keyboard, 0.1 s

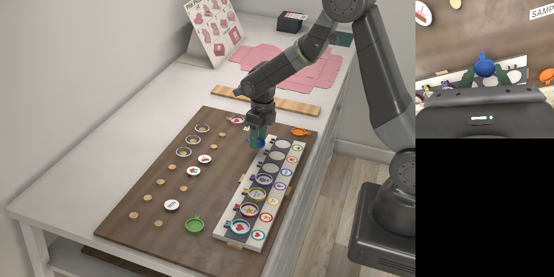R 174 814 1186, 0 100 0, 54 0 84, 49. Base. Camera 886, 1 56 83, 100 -2 0

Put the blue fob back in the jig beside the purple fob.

> d8 f1 s21 q1 x5
